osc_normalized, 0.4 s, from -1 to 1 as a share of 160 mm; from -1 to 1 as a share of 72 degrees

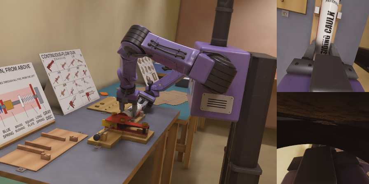R 348 -376 41, 25 94 -22, -94 18 -31, 21. L 379 -209 51, -7 -41 -91, -98 18 0, 49. Base. Camera 228 1367 492, 7 -98 -21, -99 -10 12

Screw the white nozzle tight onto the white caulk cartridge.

[-0.001, 0.002, 0.001, 0.122, 0.631, -0.001, 0.64, 0.000, 0.000, 0.000, 0.000, 0.000, 0.000, 0.06, 0.000, 0.000, 0.000]
